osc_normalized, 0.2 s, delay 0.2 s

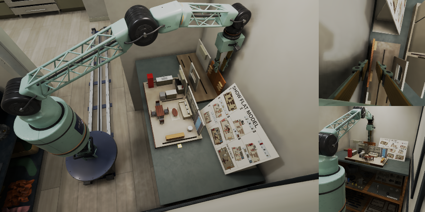R 1125 25 207, 5 -1 -100, -100 7 -5, 34. Base. Camera 540 -605 949, 14 52 -84, 96 -28 -1

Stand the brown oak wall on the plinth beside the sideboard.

[-0.001, 0.000, -0.138, 0.000, 0.000, 0.000, 0.62, 0.000, 0.000, 0.000]
